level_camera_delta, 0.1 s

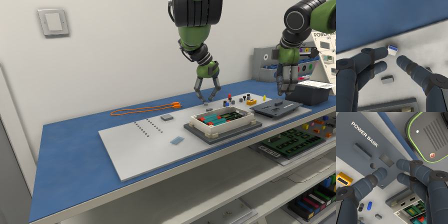R 369 203 664, 0 100 0, -11 0 -99, 13, tips 0 -16 145, 12 15 147, -12 14 146. L 144 264 823, -4 100 1, 100 4 7, 12, tips 0 15 146, 12 -14 146, -12 -14 146. Base. Camera 308, -3 36 93, 100 7 0

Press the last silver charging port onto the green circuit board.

R500500500500500500499t500501500i500500500m500500500 L500513500500502501501t500501500i500501500m500501500 B500500500
